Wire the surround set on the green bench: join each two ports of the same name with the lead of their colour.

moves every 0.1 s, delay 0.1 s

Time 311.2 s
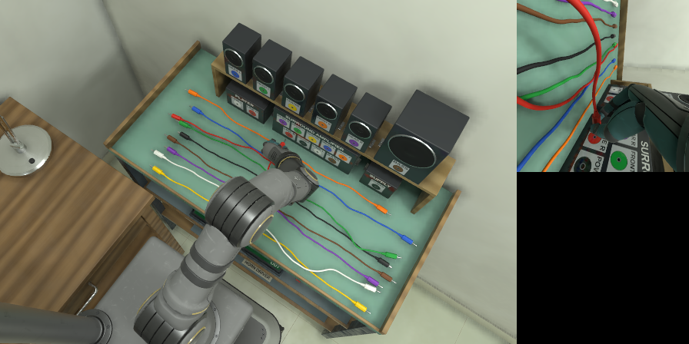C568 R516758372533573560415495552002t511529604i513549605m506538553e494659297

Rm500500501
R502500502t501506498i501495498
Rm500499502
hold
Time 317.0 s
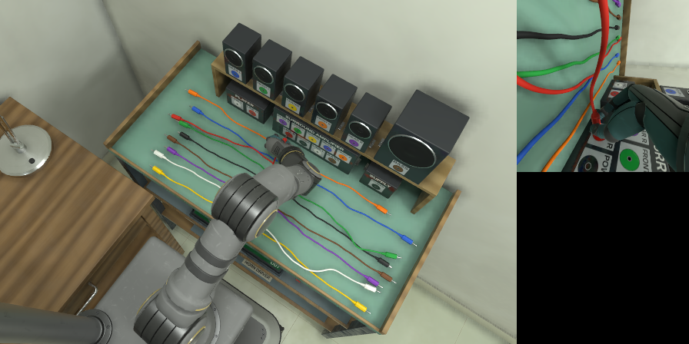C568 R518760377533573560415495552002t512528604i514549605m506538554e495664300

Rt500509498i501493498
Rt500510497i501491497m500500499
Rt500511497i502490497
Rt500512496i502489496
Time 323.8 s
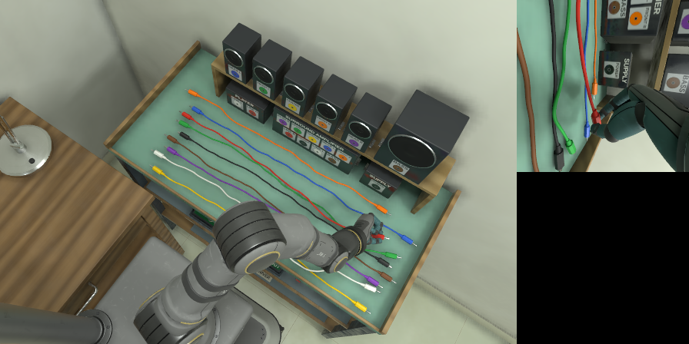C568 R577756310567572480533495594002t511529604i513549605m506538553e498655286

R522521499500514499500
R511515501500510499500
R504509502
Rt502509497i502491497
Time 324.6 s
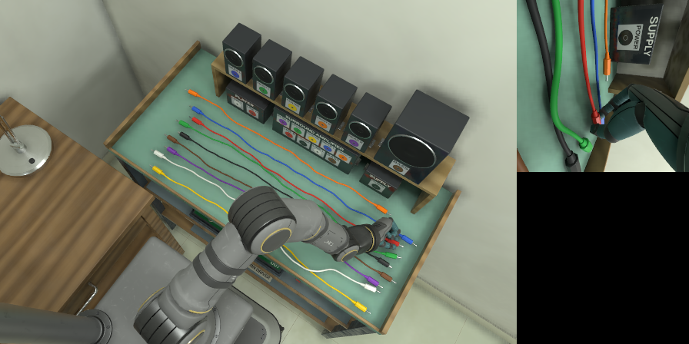C568 R586764309562572467551495586002t511528604i513549605m506538553e502665295

Rt501505499i501496499
Rt500502500i500499500
Rt500499500i500501500m500500499
Ri500501500
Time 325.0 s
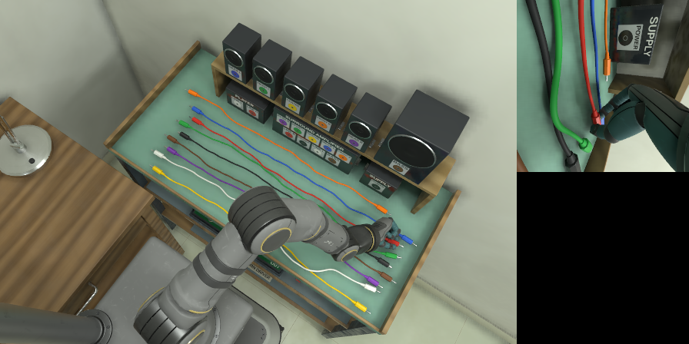C568 R586764309562572467551495586003t511528604i514550605m506538554e502665295

Rt500498500i500502500
Rt500497500i500502500
Rt500495500i499506500m500500501
Rt501496500m500499504
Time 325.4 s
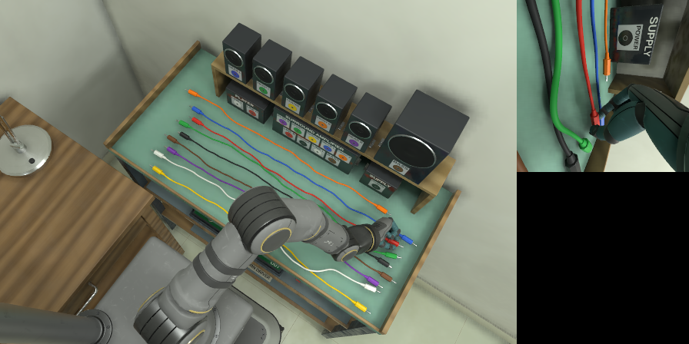C568 R586764309562572467551495586006t511526604i513552605m506538553e502665295

Rt501497500m499500505
Ri500502500
Rt501499500m500500503
Rm500500502
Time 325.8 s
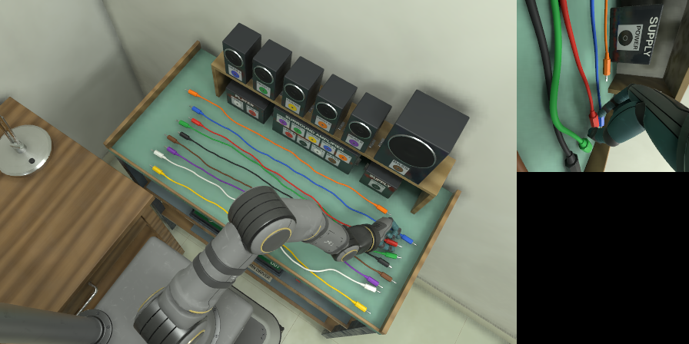C568 R586764309562572467551495586012t512522604i513557606m505537557e502665295

R500499500m500500502
R500495500m500500502
R500490500
R500486500m500500502
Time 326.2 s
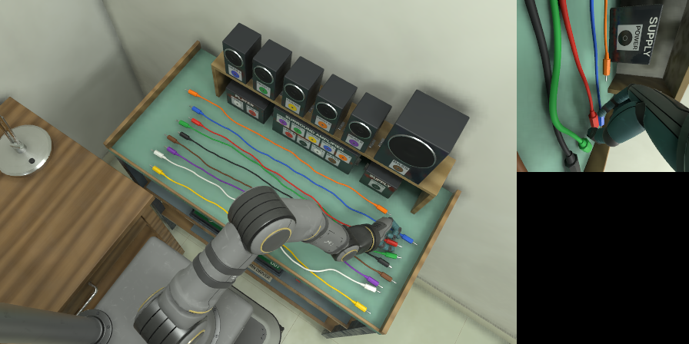C568 R586764309562572467551495586013t512522604i513557606m505537559e502665295

R500486499
R500489499
Rm500500501
hold
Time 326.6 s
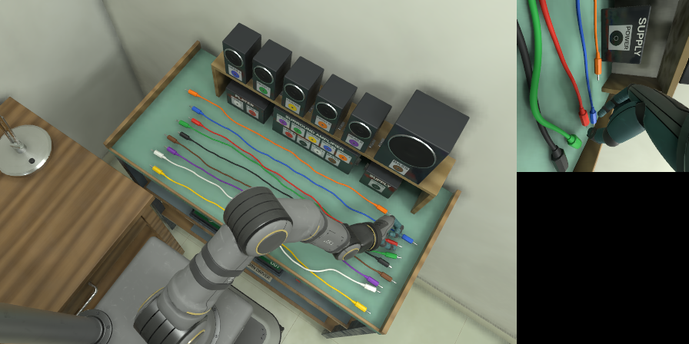C568 R586760309562572468551495586013t512522604i513557606m505537561e500662294

R501499500
hold
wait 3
R500501500500498500500
R499502500500496500500
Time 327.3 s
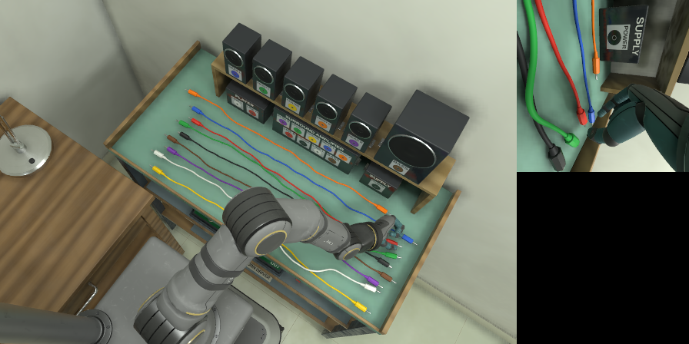C568 R586759309562572467551495586013t512522604i513557606m505537562e500662293

R497504500500492500500
R496507501500489500500
R496510501500488500500
R497512501500489500500
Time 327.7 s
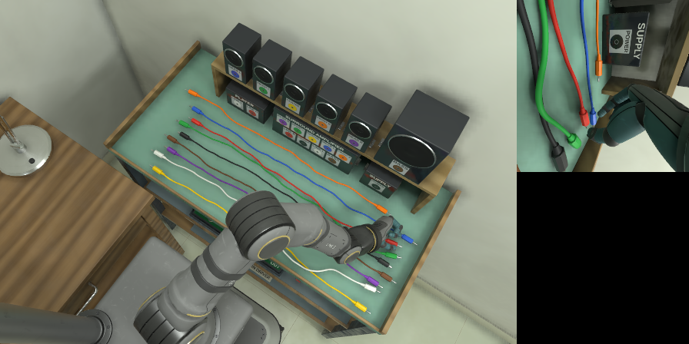C568 R586760309564571472545495589013t512522604i513557606m505537562e502662291

R498512500
R499511500
R499508500
hold
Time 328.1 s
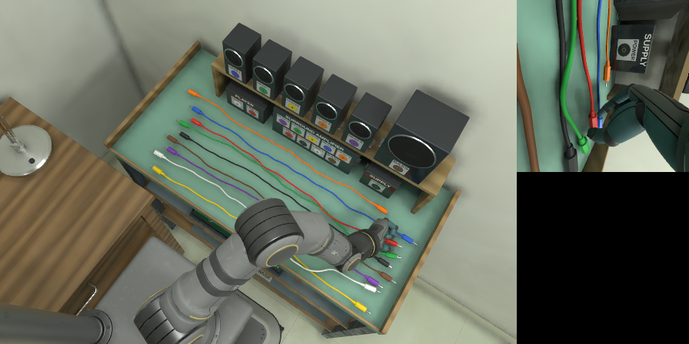C568 R585764309566571478537495593013t512522604i513557606m505537562e505663290

hold
hold
R501501500t502502501i500497500
Rt502504501i500494500
hold
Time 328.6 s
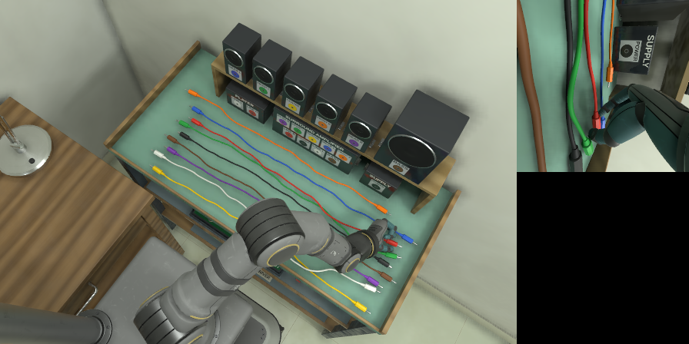C568 R585765310567571478536495593013t511522604i513557606m505537562e505664290

Rt502506500i500494500
Rt503507500i501494500
Rt503507500i501494500
Rt502507500i501493500
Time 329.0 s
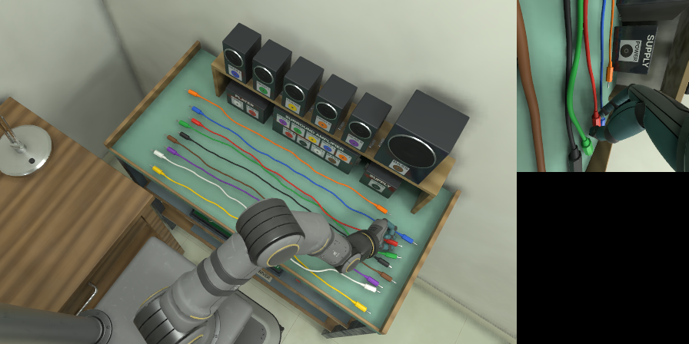C568 R585765310567571478536495593005t511526605i513552606m505537562e505664290

Rt502503499i501495499
R501501499500500501500t502508497i501491496m500500499
Rt503513495i503486494m500500497
Rt503516494i503484493
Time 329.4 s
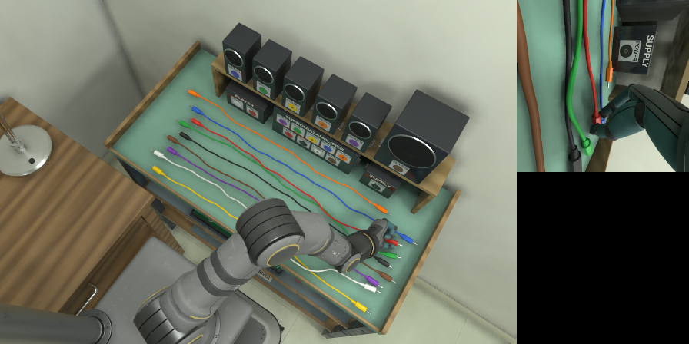C568 R585765310567571478536495593002t511528605i513549607m505537562e505664290

Rm500500497
Rm500500497
R500497499500498500500
R498492499500496500500m500500497
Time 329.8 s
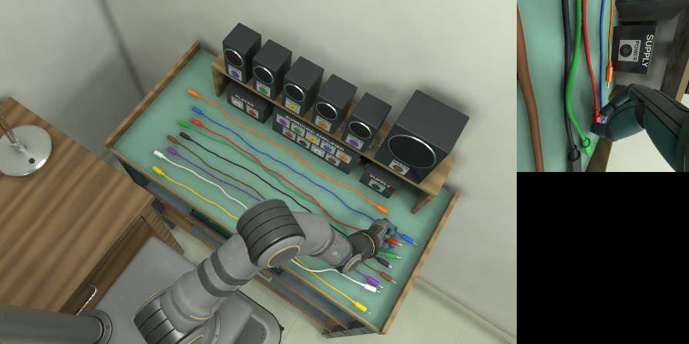C568 R585765310566572478536495593001t511530604i513549606m506537559e505664289

R492484501500492500500
R482478503500489500500t502510497i502488496m500500498
R467475505500484501500t501507498i501491497m500500498
R453474507500480501500
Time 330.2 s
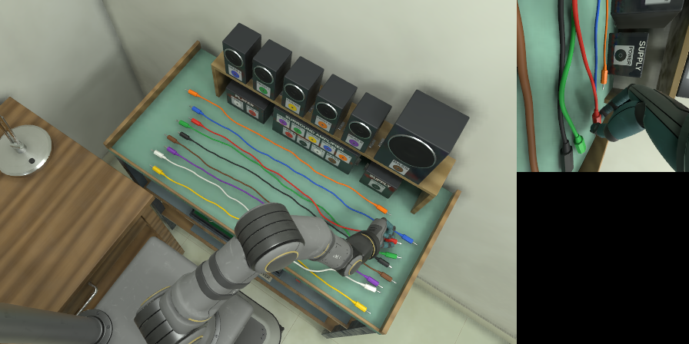C568 R584762310567572482531495595001t511529604i513549606m506537556e504660286

R443474508500478501500t502509498i502490497
R437473509500476500500t502511497i502488496m500500499
R434473510500475500500t502512496i502487495
R434474511500475501500t502514496i502486495m500501499
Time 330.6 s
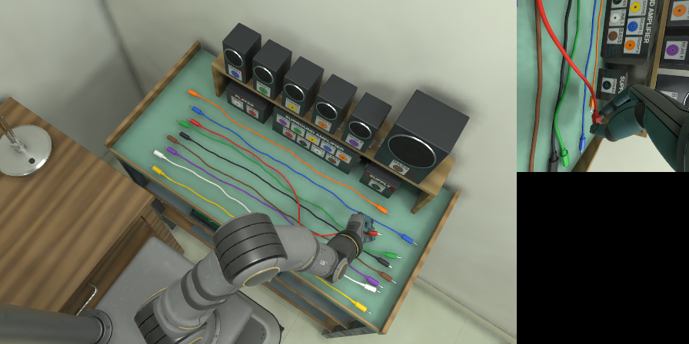C568 R567753313570572498508495600002t511528605i514549606m506537554e496650280

R436475514500475501500t502515495i503485494
R439477518500475501500t502516495i503485494
R444482525500474501500
R449487532500474501500
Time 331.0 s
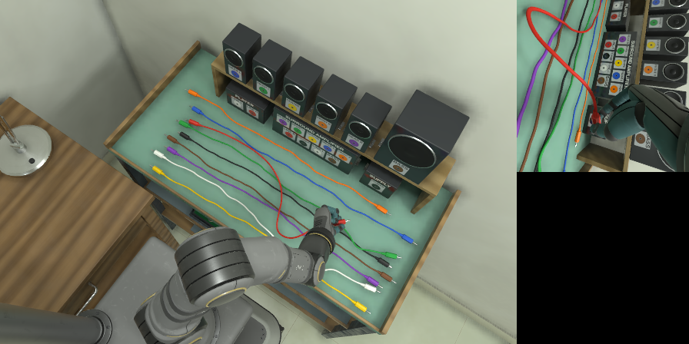C568 R546744318568572517481495598002t511529605i515548606m506538553e485642272

R453494536500474501500
R456500539500475501500
R460506544500475501500t504513496i500487495
R466511551500475501500t504509498i499491497
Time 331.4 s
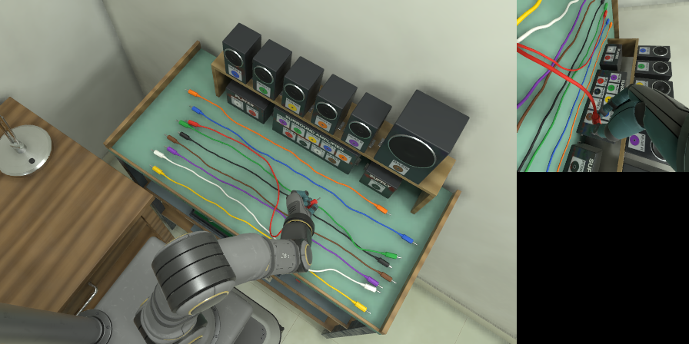C568 R532741327561572533457495590001t510529605i515548606m506538553e480640271

R471515557500475500500t505508498i500492497
R474517561500475500500i501492498m500499501
R476518562500475500500t503510497
R479519561500477501500t502511497i502490497
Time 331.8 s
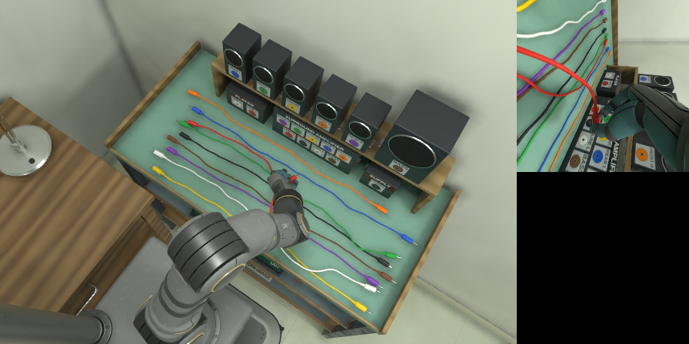C568 R520746346548573549432495573003t512528605i513548606m506538553e485644279

R485520555500480501500t501512496i502488496
R493522547500485501500t501513496i502486495m500501499
R501522538t501515495i502485494
R508521529t502516495i503484494
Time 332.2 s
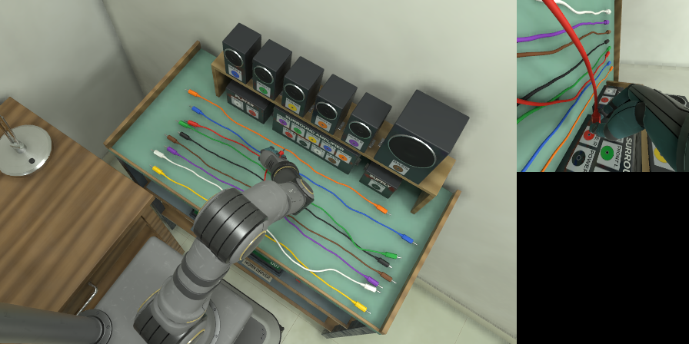C568 R514752365535573559417495556002t512529605i513549606m506537554e491653290

R511516522
R511511516t501514496i502487495
R508505510t501509497i501491497
R504502505t501508497i501492497
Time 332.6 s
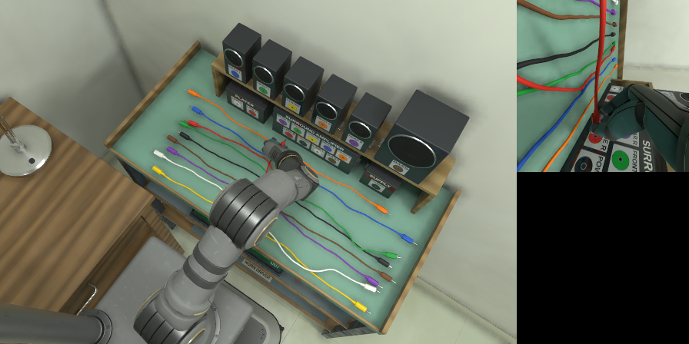C568 R517758373533573560415495553002t512529605i514548606m506538553e495660296

Rm500499501
hold
Rt501509498
hold
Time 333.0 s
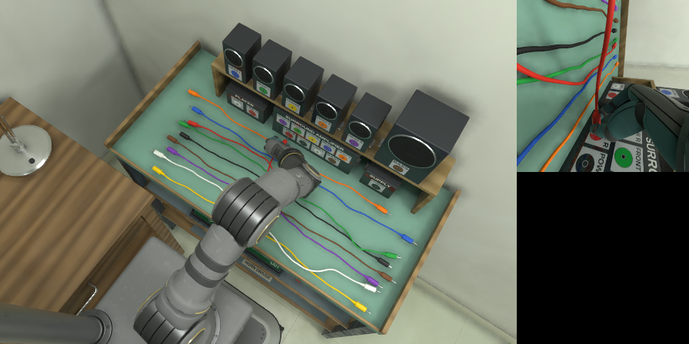C568 R518758374533573560415495553002t512528605i514549606m506537554e496661297

R500500500500499500500
R501500500500497500500
R501501500500495500500
R502501501500491500500
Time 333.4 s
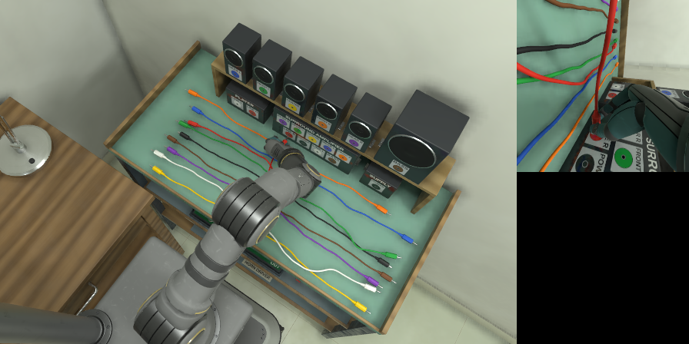C568 R517758375532573560415495552002t512528605i514549606m506537554e496662297

R502502502499488500500
R502502502499488501500
R501503501499490501500
hold
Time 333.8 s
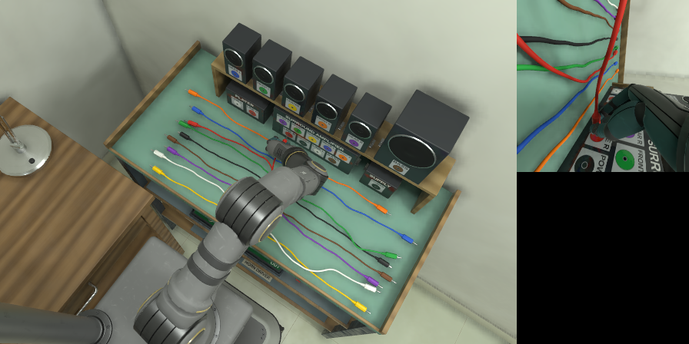C568 R518759375525574563410495542002t512528605i514549606m506537554e497664299

R500501500500497500500
hold
R500499500500499500500
hold
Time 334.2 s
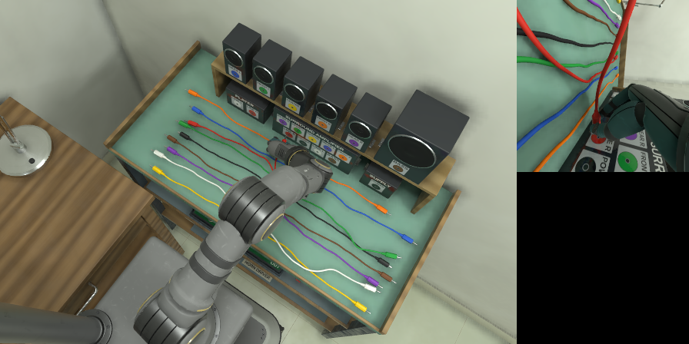C568 R518760375522574564408495538002t512528605i514549606m506537554e498666299

hold
hold
R502499501
R504499502
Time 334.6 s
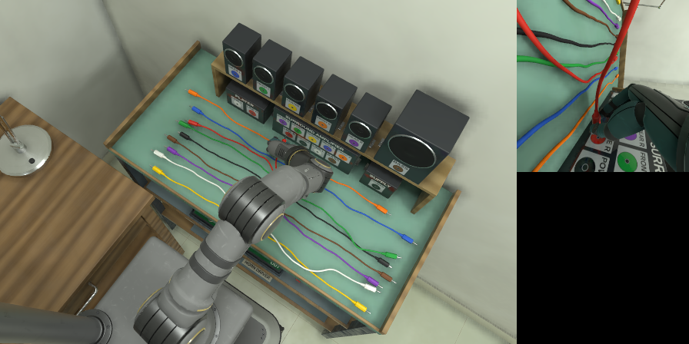C568 R518760375521574564407495537002t512528605i514549606m506537554e498666299

R505499504
R504500504
R504500505
R503500504
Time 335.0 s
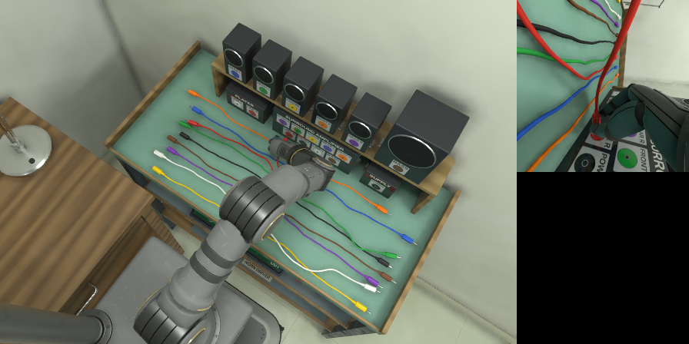C568 R519759376521574564407495537002t512528605i514549606m506537554e498666300

Rt501510497m500500501
Rt501511497i501490497m499500500
R502499502t501513496i501489496m500500499
Rt502514496i502488496
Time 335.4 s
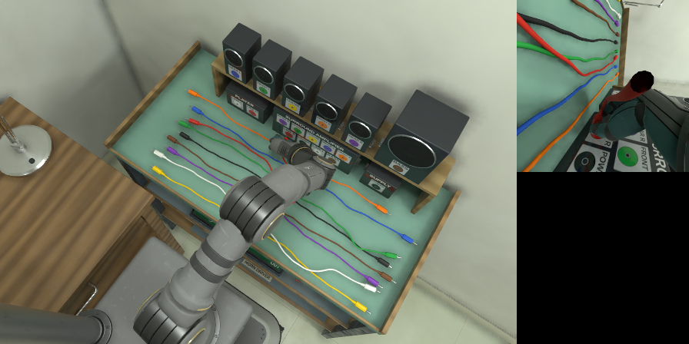C568 R519759377521574564407495537002t512528605i514548606m506537554e499667300

Rt502515495i502486495
Rt502517494i502485494m500501499
hold
R500500500t502516494
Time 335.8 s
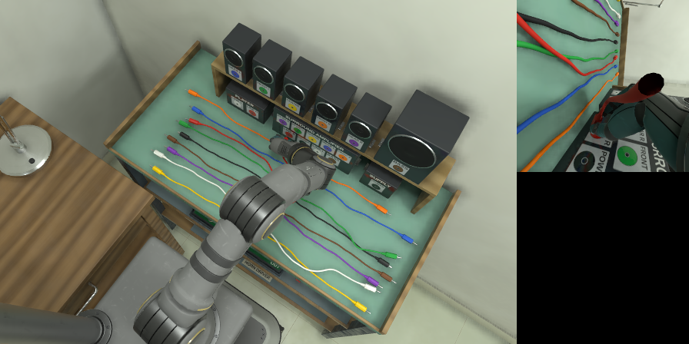C568 R519759377521574564407495537001t512529605i514548606m506537553e498667300

R499500499
R499500497
R498499496
Rt502514496i502487496
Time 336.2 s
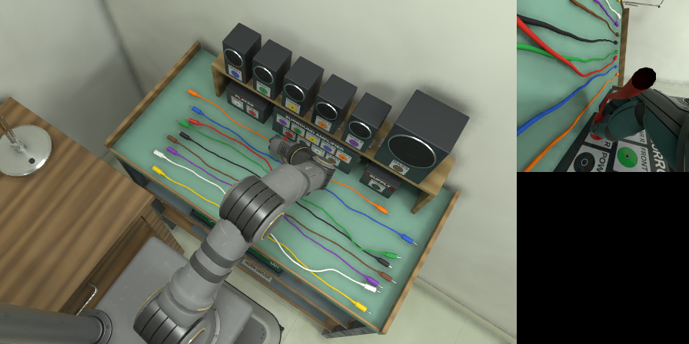C568 R519759377521574564407495537002t511528605i513548606m506538553e498667300

Rt502510497i501491497
Rt502508498i501493498m500499501
hold
hold
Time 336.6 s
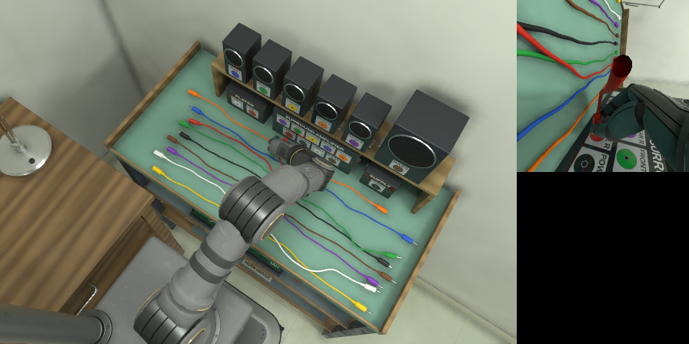C568 R518759376521574564407495537002t511528605i513549606m506538553e498666300

R500500499501501499500i501492497m500500501
R500500498503503498500
R499501498506505496500
R499501497508507495500
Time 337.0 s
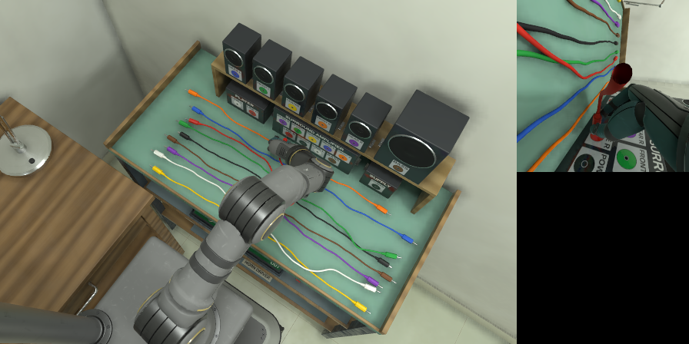C568 R518759376523573564408495538002t511528605i513549606m506537554e498666299

R499501497507507495500
R499501497506506496500
hold
hold
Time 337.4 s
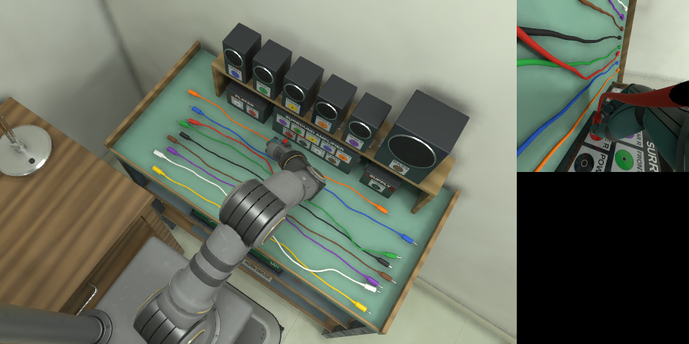C568 R518760375531567568410497544002t511528605i513549606m506537554e499664298

hold
hold
hold
R500499502
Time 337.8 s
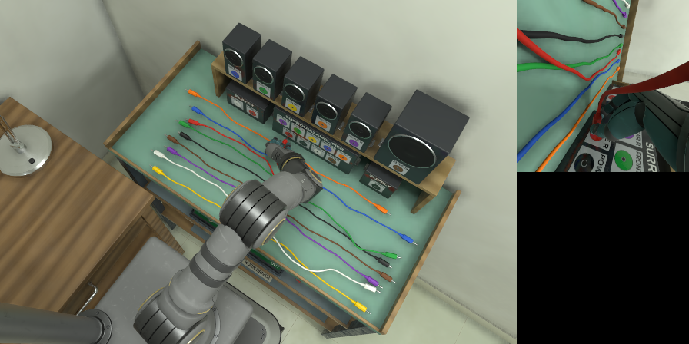C568 R518760375532565568411497545002t511528605i513549606m506537554e499664297

R500498504
R501498505
R502499505
R503500505
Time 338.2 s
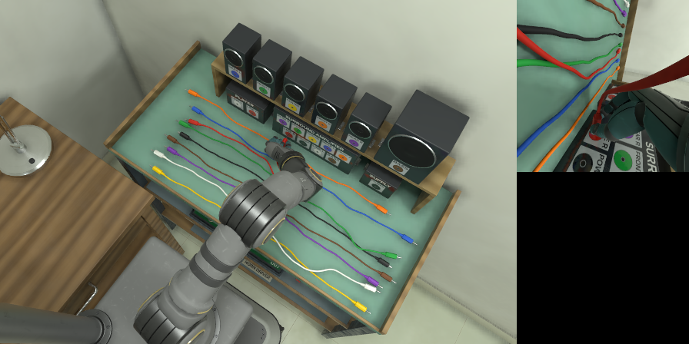C568 R518759376532565568411497545002t511528605i513549606m506537554e499664298

R503500504
Rt502510497
Rt501512496i501491497
Rt501513496i502489497m500500499
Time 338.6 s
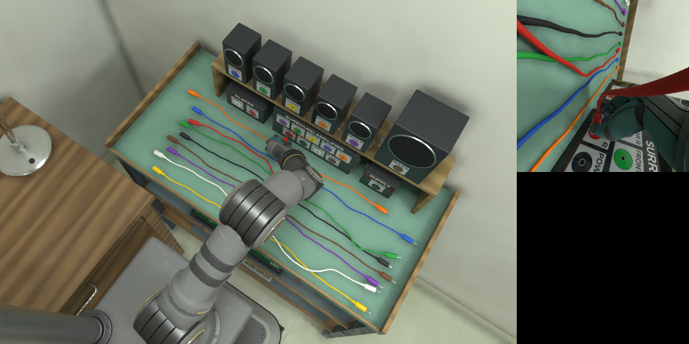C568 R518759377532565568411497545002t512528605i513548606m506537554e499665298

Rt501514496i502487496
Rt501515495i503486495
Rt501516495i503484494
hold
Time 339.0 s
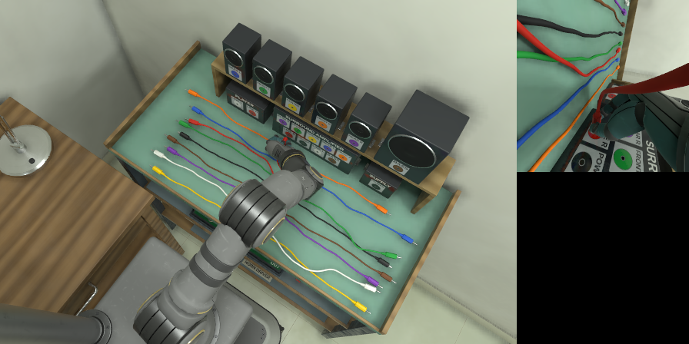C568 R518759377532565568411497545001t512529605i514549606m506537553e499665298

R501500502i501485494
R499500499
R498500497
R498499496t505516495
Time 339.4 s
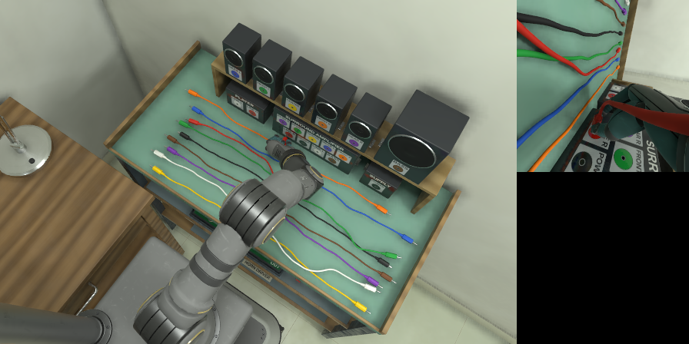C568 R518759377532565568411497545001t510529605i515548606m506537553e499665298

R498499496t505514495i500487495
Rt505510497i500491497
R499500498t505508498i500493498
Rm500500501
